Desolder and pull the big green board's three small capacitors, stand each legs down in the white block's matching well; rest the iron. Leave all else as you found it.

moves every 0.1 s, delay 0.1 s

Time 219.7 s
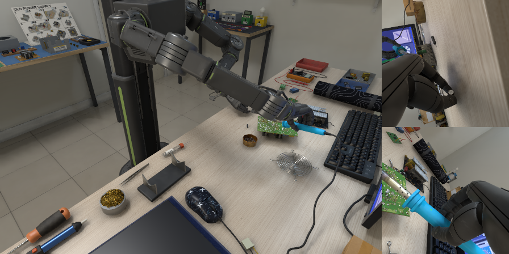C535 R589611408547588502569461561016t513523604i517551606m504551606r490551603l477547592e487549405 L561636477577563511485501599000t513469605i513451606m506463557r492466551l482466546e552586563

L505473504490493516500
L509476507489492517500i501506498
L515482513489492518500
L519487517488492519500e504482531
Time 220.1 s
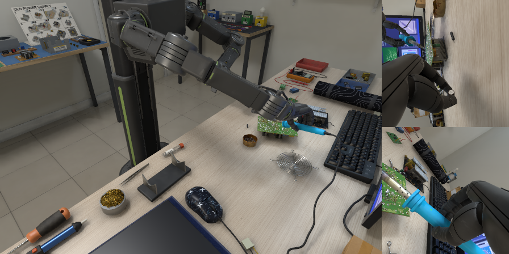C535 R589611408547588502569461561016t513523604i517551606m504551606r490551603l477547592e487549405 L562629478566574509478508597000t513469605i513451606m506463557r492465551l482466546e554584566

L523490521488491520500
L525492523487491520500
L526493524487491520500
L526494524487491520500
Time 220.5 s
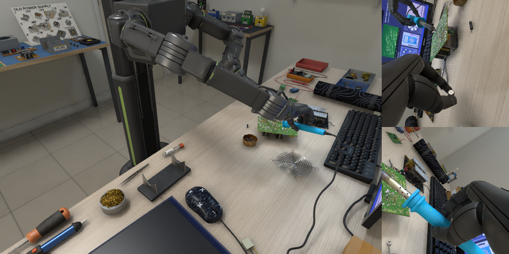C535 R589611408547588502569461561016t513523604i517551606m504551606r490551603l477547592e487549405 L568626483548588504466514593000t513470605i513451606m506463557r492465551l482466546e554578577

Rt498514495 L526495525487491520500
L526495525488491520500
L526496525488491520500
L527496524488491520500
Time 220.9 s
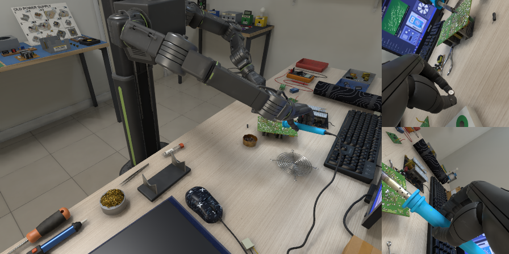C535 R589610408547588502569461561016t513523604i517551606m504551606r490551603l477547592e487549405 L577625492525597494452518586000t513470605i513451606m506463557r492465551l482466546e552571590

L527496524487491520500
L527496524487491520500
L526496525487491520500
L525497525487491520500
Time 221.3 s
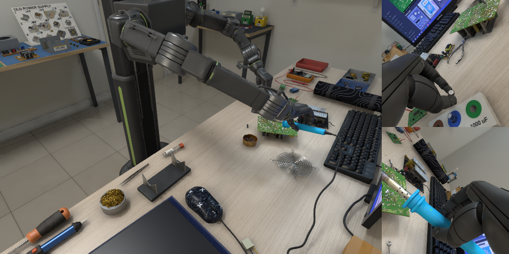C535 R589610408547588502569461561016t513523604i517551606m504551606r490551603l477547592e487549405 L585624499504598482441517579000t513470605i513451606m506463557r492465551l482466546e550566597

L525497524487490520500
L524498523488490520500
L520501519488491519500
L516505515489491518500
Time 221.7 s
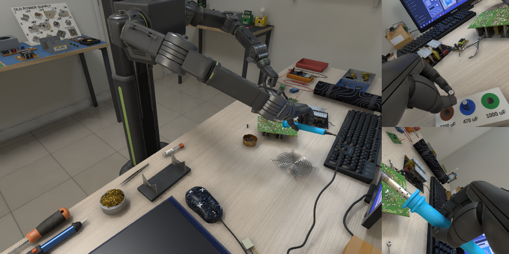C535 R589610408547588502569461561016t513523604i517551606m504551606r490551603l477547592e487549405 L591624505487594470431513571000t513470605i513451606m506463557r492465551l482466546e549563599

L510510510489492517500e500506497
L506513505489492516500
L503513503491493514500
Rt500514496m499496498r500498499 L501511502493495511500
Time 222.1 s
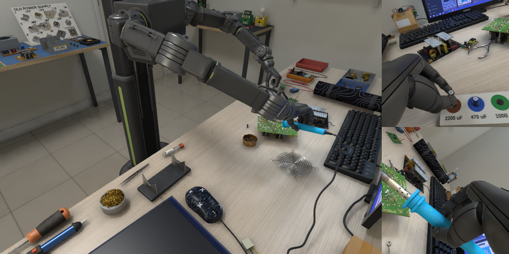C535 R589610408547588502569461561016t513523604i517551606m504551606r490551603l477547592e487549405 L595627509471585455422507562000t513470605i513451606m506463557r492465551l482466546e548565599

L499507501496497507500
hold
hold
hold
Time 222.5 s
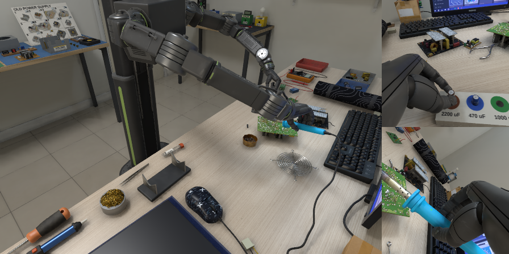C535 R589611408547588502569461561015t513523604i517551606m503551605r489550602l477547592e487549405 L596629509466580450420503559000t513470605i513451606m506463557r492465551l482466546e548568599

L499499500
hold
hold
hold
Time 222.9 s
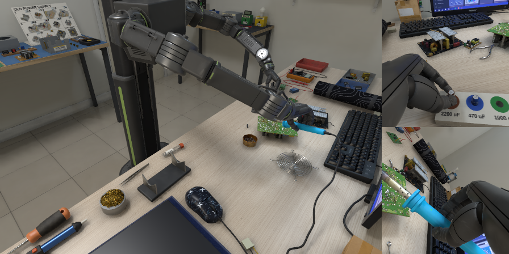C535 R589610408547588502569461561015t513523604i517551606m503551605r489550602l477547592e487549405 L596629509466580450419503559000t513470605i513451606m506463557r492465551l482466546e548568599

hold
L498499499
hold
hold
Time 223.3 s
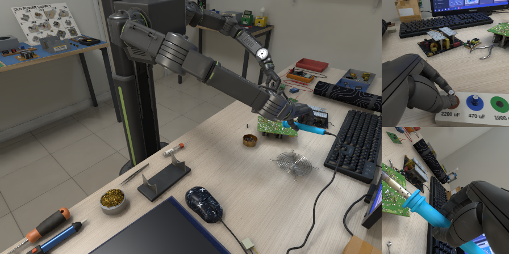C535 R589610408547588502569461561015t513523604i517551606m503551605r489550602l477547592e487549405 L595629509466580450419503559000t513470605i513451606m506463557r492465551l482466546e548568599

hold
hold
L500500500
L500501500501500500500
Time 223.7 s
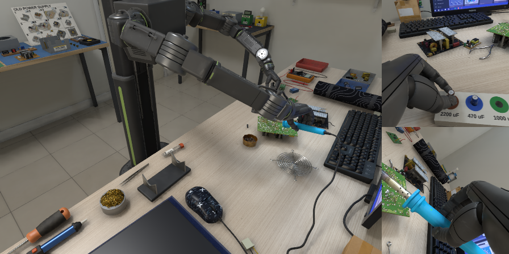C535 R589610408547588502569461561015t513523604i517551606m503551605r489550602l477547592e487549405 L595629509466580450419503559000t513470605i513451606m506463557r492465551l482466546e548568599

L500502500
L500502500
hold
Rt498514496m501497499r500499500
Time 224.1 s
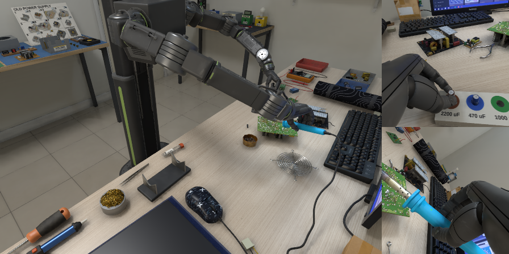C535 R589611408547588502569461561015t513523604i517551606m503551605r489550602l477547592e487549405 L596630509466580451419502559000t513470605i513451606m506463557r492465551l482466546e548568598

L499500500
hold
hold
hold
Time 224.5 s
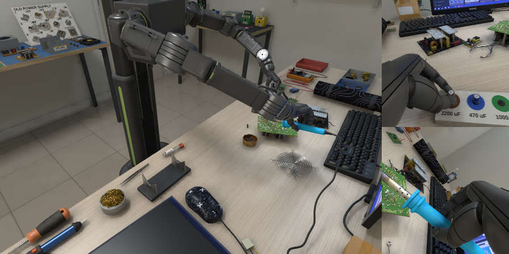C535 R589610408547588502569461561016t512523604i517551606m504551605r489551603l477547592e487549405 L596630509466580451419502559000t513470605i513451606m506463557r492465551l482466546e548568598

L498499500501500501500
hold
hold
hold
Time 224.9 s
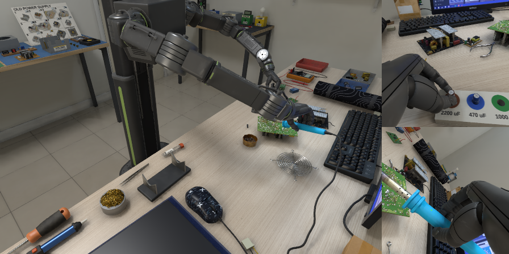C535 R589610408547588502569461561016t512523604i517551606m504551605r489551603l477547592e487549405 L596630509466580451419502559000t513470605i513451606m506463557r492465551l482466546e548568598

hold
L499499501500500499500
hold
hold
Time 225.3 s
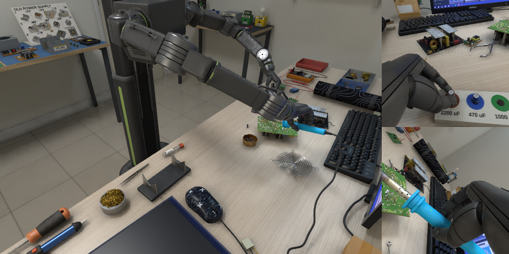C535 R589611408547588502569461561016t512523604i517551606m504551605r489551603l477547592e487549405 L596630509466580451419501559000t513470605i513451606m506463557r492465551l482466546e548568598

hold
L500499500
Lt502495498m500500501
L500500499
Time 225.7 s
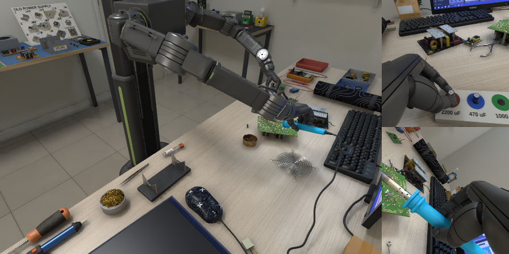C535 R589610408547588502569461561016t512523604i517551606m504551605r489551603l477547592e487549405 L596630509466581451419502559000t513470605i513451606m506463557r492465551l482466546e548568598

L499501499
L499502500
L498503500
L498504500
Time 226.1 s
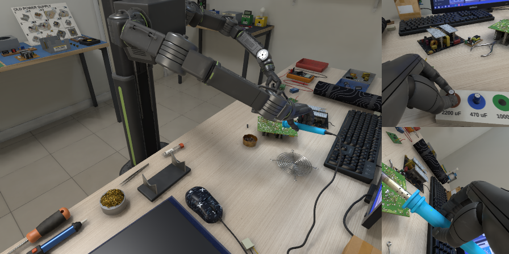C535 R589611408547588502569461561016t512523604i517551606m504551605r489551603l477547592e487549405 L596631509466581451419502559000t514470604i513451606m506463557r492465551l482466546e548568598

L499504500
Rt500514497r501498499 L499503500
hold
Lt499495499
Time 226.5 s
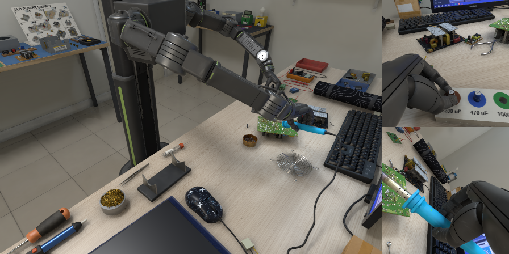C535 R589610408547588502569461561016t512523604i517551606m504551605r490550602l477547592e487549405 L596632509466581451419502559000t514470604i513451606m506463557r492465551l482466546e548569597

hold
hold
Lt500497499i500503499
Lt500500499i500501500
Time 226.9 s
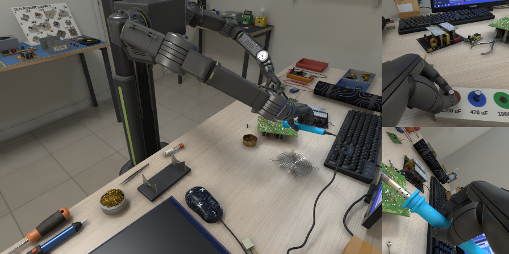C535 R589610408547588502569461561016t513523605i517551606m504551605r490550602l477547592e487549405 L596632509466581451419502559000t514470605i513451606m506463557r492465551l482466546e548569597

Rt499514496r500499500 Lt500501500i500499500
Lt500502500i500498500
Lt500502500i500497500
Lt500503500i500497500
